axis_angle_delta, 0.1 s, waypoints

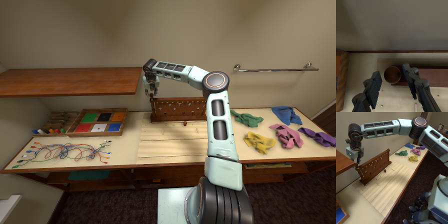R 713 227 306, 41 11 -91, 26 -97 0, 46. Base. Camera 2 132 813, 71 -3 -70, -4 -100 0

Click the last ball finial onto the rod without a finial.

position: -1.2 -0.3 1.9; rotation: -0.12 -0.45 -0.89 0.3
base: 0.0 0.0 0.0
